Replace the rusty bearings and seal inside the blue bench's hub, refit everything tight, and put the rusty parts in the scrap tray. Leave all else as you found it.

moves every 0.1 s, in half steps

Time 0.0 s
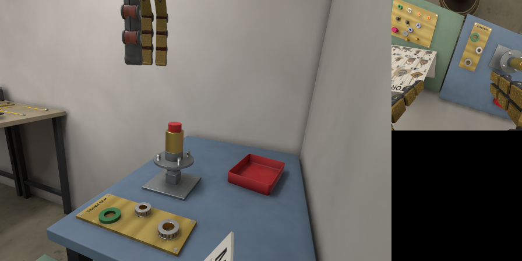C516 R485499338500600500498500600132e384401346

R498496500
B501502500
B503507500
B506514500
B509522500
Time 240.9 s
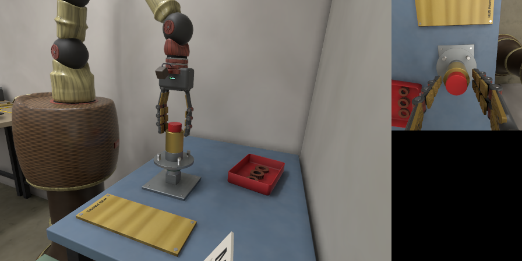C516 R491545412500600500406500535067e426404452

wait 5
R497496504
hold
hold
hold
R498472502
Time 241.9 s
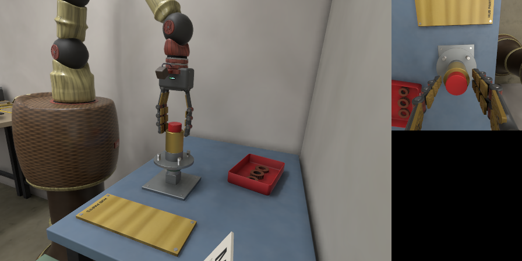C516 R491545412500600500406500535067e426404452

R495446503500500500540
R491422507500500500540
R480412513500500500540
R463414524500500500540
R445424535500500500540
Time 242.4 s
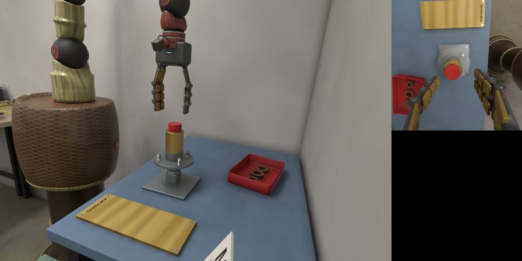C516 R487526414501600500406501535080e414395459

R434436541500500502540
R434444541502500502540
R447458536502500500535
R461470524
R480484513
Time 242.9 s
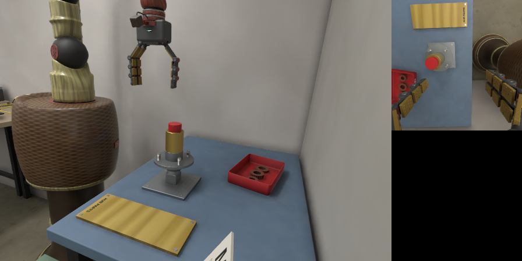C516 R472514423501600500406501535123e397388470

hold
hold
hold
hold
hold
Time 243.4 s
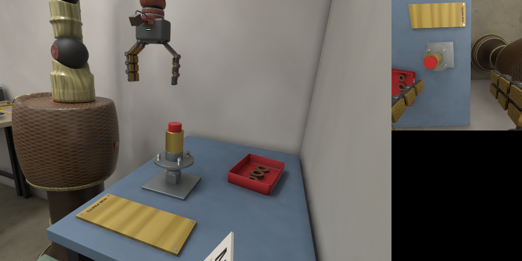C516 R472513424501600500406500535132e396388470

hold
R496498501
hold
hold
hold
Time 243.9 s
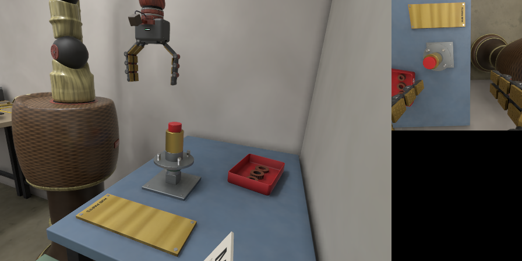C516 R471513424501600500406500535132e396388470

hold
hold
hold
hold
hold
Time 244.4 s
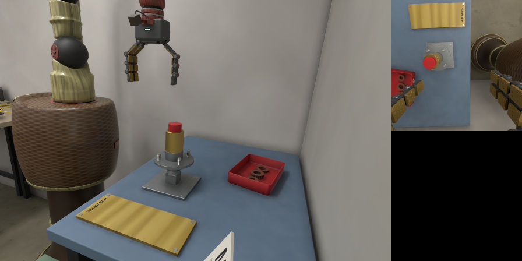C516 R471513424501600500406500535132e396388470

done
